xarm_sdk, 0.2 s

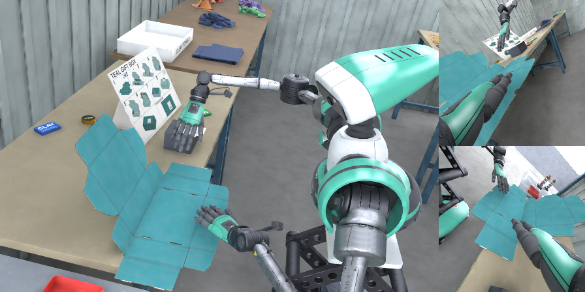R 539 -313 898, 1 -4 -100, 10 99 -4, 30, tips 56 104 74, 27 144 97, 5 154 102, -18 145 98, -40 123 85. L 360 49 791, 15 -34 -93, -65 67 -35, 30, tips 55 -104 74, 27 -144 96, 4 -154 102, -17 -145 98, -40 -123 85. Base. Camera 308 1053 1683, 8 -86 -50, -98 -17 12
right.set_servo_cartesian([539.2, -312.8, 898.3, -177.8, 0.6, 174.2])
right.set_gripper_position(264)
right.move_thumb(55.7, 103.8, 74.2)
right.move_index(26.8, 143.7, 96.9)
right.move_middle(4.7, 153.5, 102.1)
right.move_ring(-17.6, 144.6, 97.5)
right.move_little(-39.9, 123.1, 85.1)
left.set_servo_cartesian([360.3, 48.5, 790.7, -159.2, -7.0, -138.3])
left.set_gripper_position(264)
left.move_thumb(55.4, -103.9, 74.0)
left.move_index(26.7, -143.8, 96.4)
left.move_middle(4.4, -153.6, 101.8)
left.move_ring(-17.4, -144.8, 97.5)
left.move_little(-40.1, -123.1, 84.9)
base.move(0.0, 0.0, 0.0)

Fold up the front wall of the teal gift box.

right.set_servo_cartesian([543.2, -313.0, 895.5, -177.8, 0.2, 174.2])
right.move_thumb(56.4, 103.2, 74.1)
right.move_index(26.7, 143.7, 97.0)
right.move_ring(-17.8, 144.5, 97.6)
right.move_little(-40.0, 123.3, 84.7)
left.set_servo_cartesian([363.5, 48.3, 788.8, -159.5, -7.2, -138.3])
left.set_gripper_position(270)
left.move_thumb(55.2, -103.8, 74.0)
left.move_index(26.6, -143.8, 96.3)
left.move_middle(4.4, -153.4, 101.7)
left.move_ring(-17.2, -144.8, 97.6)
left.move_little(-40.2, -123.0, 85.0)
base.move(2.1, -0.1, 0.0)
